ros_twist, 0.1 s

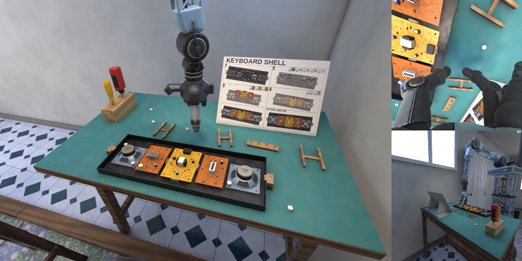R 616 -105 105, 0 -1 -100, 89 46 0, 26, tips 0 -26 176, 30 125 157, 0 23 178, -30 123 159. Base. Camera 87 -413 523, 69 41 -60, 48 -88 -4

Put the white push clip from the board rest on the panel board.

twist: {linear: {x: 0.122, y: 0.179, z: -0.062}, angular: {x: 0.00, y: 0.00, z: 0.00}}
gripper: {position: 0.026}
thumb: {thumb_x: 0.000, thumb_y: 0.000, thumb_z: 0.000}
index: {index_x: 0.000, index_y: 0.000, index_z: 0.000}
middle: {middle_x: 0.000, middle_y: 0.000, middle_z: 0.000}
ring: {ring_x: 0.000, ring_y: 0.000, ring_z: 0.000}
cmd_vel: {linear: {x: 0.000, y: 0.000}, angular: {z: 0.00}}
